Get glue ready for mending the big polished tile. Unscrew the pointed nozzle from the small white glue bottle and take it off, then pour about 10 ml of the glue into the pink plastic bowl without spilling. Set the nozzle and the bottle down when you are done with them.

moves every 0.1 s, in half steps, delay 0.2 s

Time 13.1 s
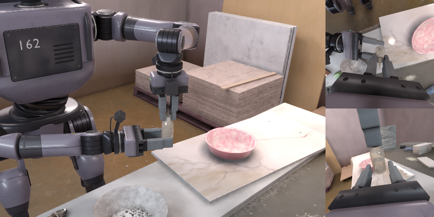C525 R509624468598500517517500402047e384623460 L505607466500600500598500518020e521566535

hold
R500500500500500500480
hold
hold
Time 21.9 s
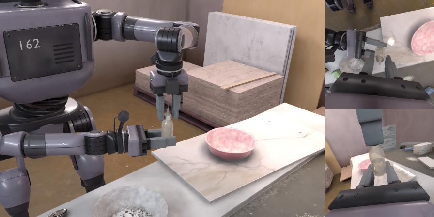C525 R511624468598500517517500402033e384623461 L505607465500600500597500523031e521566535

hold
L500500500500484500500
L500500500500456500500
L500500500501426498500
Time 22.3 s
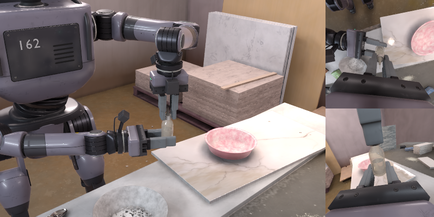C525 R511624468599500517517500401033e384623461 L505607465500600500597500523020e521566535

L500500500501406498500
L500500500501400498500
L500500500501396498500
L500500500499394497500
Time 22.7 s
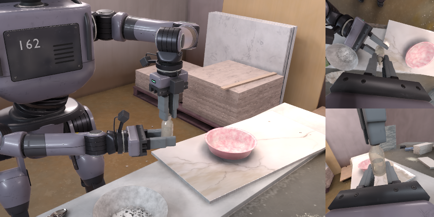C525 R510624468598500517517500402033e384623461 L505607465500600500576500565020e521566534

L498500499499394497500
L500500500500396500500
L500500500500394500500
L500500500499392497500
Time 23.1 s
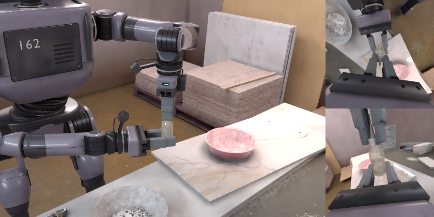C525 R510624468599500517517500401033e384623461 L505606466500600500510500599020e521567535

L498500499499394497500
L499500497501394498500
L501500498501394498500e500496500
R501500503 L499500497499394497500
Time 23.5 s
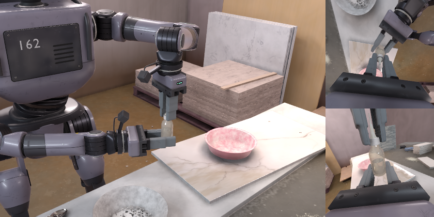C525 R510624468599500517517500401033e384623461 L505606466500600500430500572020e521567534

L498500499499396497500
L501500498499396497500
L501500498499394497500
L501500498499392497500
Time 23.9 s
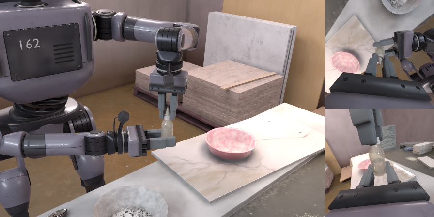C525 R510624468599500517517501401033e384623461 L505606466500600500400500504020e521567534

L501500498499394497500
L501498498499394497500
L501498498499394497500
L501500498501402498500
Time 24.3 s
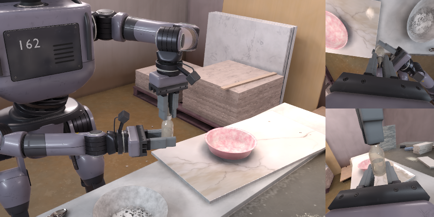C525 R511624468599500517517500401033e384623461 L505606466500600500426500433020e521568534

L501500498501414498500
L503496499501438498500e502488501
L503490499499470497500
L501488498498492499500
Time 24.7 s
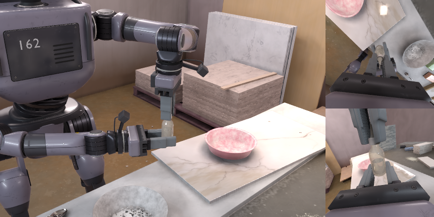C525 R511624468599500517517500401033e384623461 L505606466500600500484500401020e521567534

hold
hold
hold
L502494505
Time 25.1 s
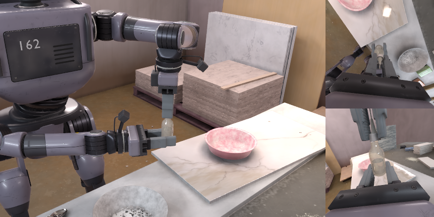C525 R511624469598500517517500402034e384623461 L505605465500600499492499400020e521566534

L505486512500502500500
L511482526500514500500
L518486542500526500500e514480544
L525500559500534500500e519480565
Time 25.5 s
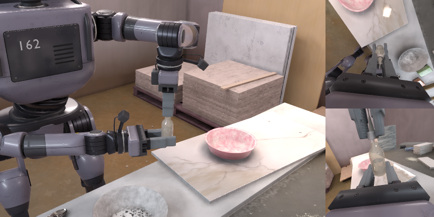C525 R510624468598500517517500402033e384623461 L506603467500600499490499401020e522565537

L526518569501538503500e519496574
L525540566501540503500
L524560561500540500500
L519578552500540500500
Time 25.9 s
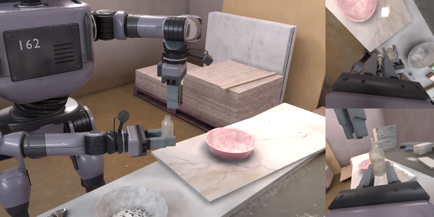C525 R510624468598500517517500402033e384623461 L511604480500600499465499406020e525564551

L517588544500540500500
L516594541500540500500
L515594540500538500500
L514590537500538500500
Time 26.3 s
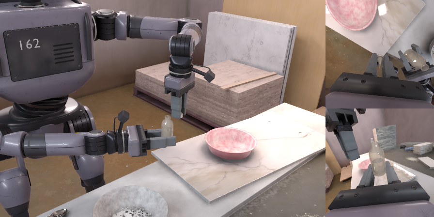C525 R511624468598500517517500402033e384623461 L514619489500600500442499419020e526569561

L512588532500540500500
L508576523500540500500
L505566516500540500500
L502550508500534500500
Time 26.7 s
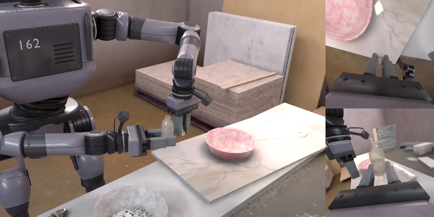C525 R511624468598500517517500402033e384623461 L517638497500600500421500439020e525574568

L501538503500526500500
L500522500500514500500
L500514500
hold
